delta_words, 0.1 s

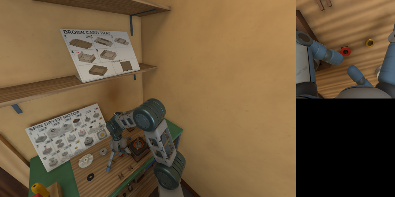R -188 681 433, 0 100 0, -92 0 40, 18, tips 0 -19 124, 120 0 142, 0 18 123, -120 0 141. Base. Camera 731, 0 50 87, 100 0 0

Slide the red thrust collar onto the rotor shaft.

R down 24 open 8t500497503i504500496m500505504r496500497 B500500500
